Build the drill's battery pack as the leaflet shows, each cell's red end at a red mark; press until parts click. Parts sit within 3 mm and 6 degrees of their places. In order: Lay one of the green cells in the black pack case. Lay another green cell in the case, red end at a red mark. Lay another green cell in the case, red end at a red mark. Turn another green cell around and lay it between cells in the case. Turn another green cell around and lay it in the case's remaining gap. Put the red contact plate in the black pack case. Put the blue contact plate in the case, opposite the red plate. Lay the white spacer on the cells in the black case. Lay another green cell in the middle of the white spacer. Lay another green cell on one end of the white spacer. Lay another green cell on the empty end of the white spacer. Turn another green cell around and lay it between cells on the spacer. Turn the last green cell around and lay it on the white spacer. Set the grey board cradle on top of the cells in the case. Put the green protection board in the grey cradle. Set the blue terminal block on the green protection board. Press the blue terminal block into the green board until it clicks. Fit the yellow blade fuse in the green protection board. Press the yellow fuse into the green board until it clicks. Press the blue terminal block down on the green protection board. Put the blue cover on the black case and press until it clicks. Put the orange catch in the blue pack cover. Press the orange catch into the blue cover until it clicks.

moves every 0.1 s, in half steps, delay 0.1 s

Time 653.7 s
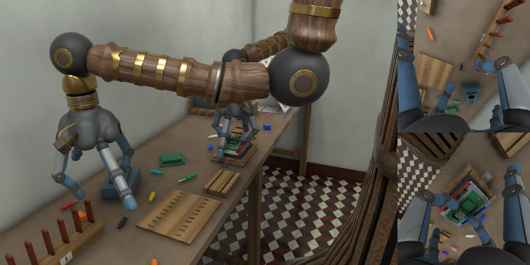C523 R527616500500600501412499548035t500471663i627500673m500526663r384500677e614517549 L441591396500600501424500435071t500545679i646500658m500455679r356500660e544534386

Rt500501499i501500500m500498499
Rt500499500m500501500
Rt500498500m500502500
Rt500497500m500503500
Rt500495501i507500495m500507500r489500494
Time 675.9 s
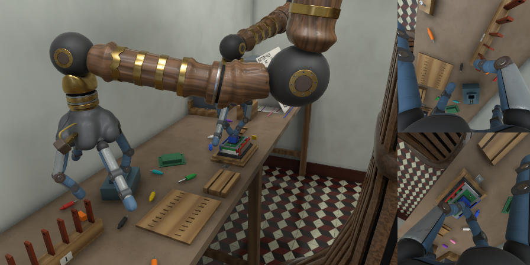C523 R525605496500600500412500547000t500491679i644500659m500508680r354500658e598504564 L441591396500600501424500435071t500545679i646500658m500455679r356500660e544534386

R500514500t500510494i490500508m500484491r508500506
R502516501t500503499i490500508m500494498
R503520500t500509496m500487493r508500506
R503526500t500521486m500470477r508500506
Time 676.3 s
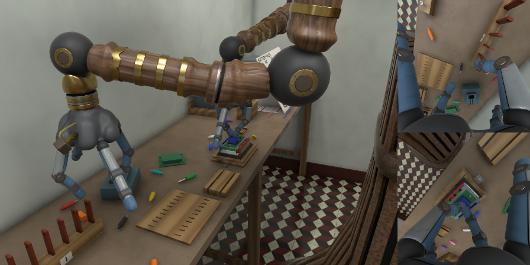C523 R525606496500600500412500547000t500492679i636500666m500505679r362500664e598505564 L441591396500600501424500435071t500545679i646500658m500455679r356500660e544534386

R502528501t500532475i497500502m500456459r508500505
R503532503t500534473i495500503m500454456r508500505
R502532504i494500504r508500505
Ri493500504r508500505
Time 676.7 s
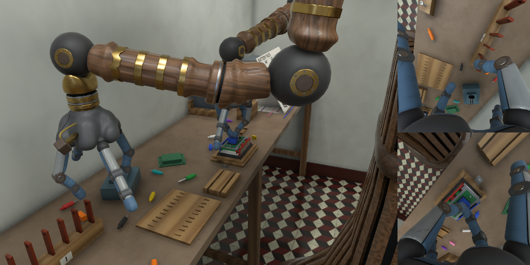C523 R525607496500600500412500547000t500493678i631500669m500505678r371500670e598505563 L441591396500600501424500435071t500545679i646500658m500455679r356500660e544534386

Ri493500504r509500505
Rr508500504
R505532504i494500503r506500503
Rr504500502
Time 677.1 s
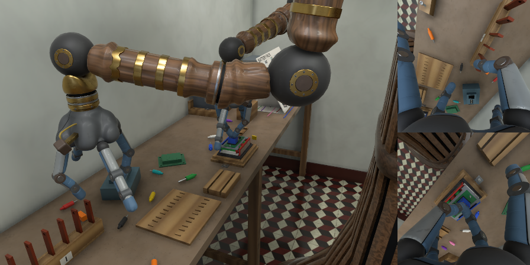C523 R525607496500600500412500547000t500493678i624500673m500505678r381500675e598505563 L441591396500600501424500435071t500545679i646500658m500455679r356500660e544534386

Ri495500502r503500501
Ri496500502
Ri496500502
Ri497500501
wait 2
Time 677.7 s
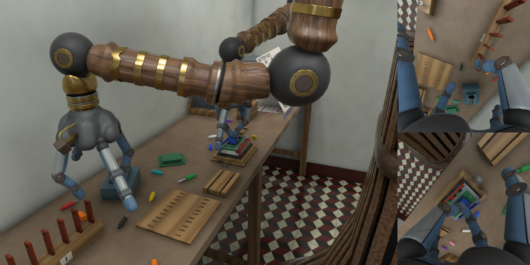C523 R525607496500600500412500547000t500493678i617500677m500505678r385500677e598505563 L441591396500600501424500435071t500545679i646500658m500455679r356500660e544534386

hold
hold
hold
hold
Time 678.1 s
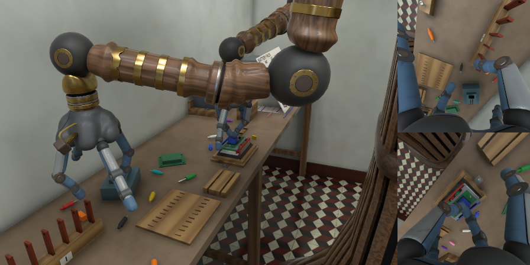C523 R525607496500600500412500547000t500493678i616500677m500505678r385500677e598505563 L441591396500600501424500435071t500545679i646500658m500455679r356500660e544534386

hold
hold
hold
hold
R505532504
